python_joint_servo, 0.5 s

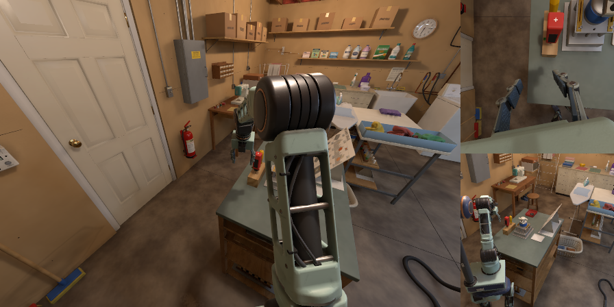R joints -5 27 -5 91 -4 45 20, 628 -12 266, 29 -8 -95, -29 -96 0, 78. Torso joints 446. Base. Camera 8 125 741, 82 -10 -56, -12 -99 0
arm.servo_j([-0.079, 0.467, -0.079, 1.594, -0.073, 0.791, 0.349])
arm.gripper.move(0.078)
torso.move(0.446)
base.move(0.000, 0.000, 0.000)

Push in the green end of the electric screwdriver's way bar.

arm.servo_j([-0.080, 0.463, -0.080, 1.599, -0.075, 0.788, 0.350])
base.move(0.065, 0.051, -0.164)
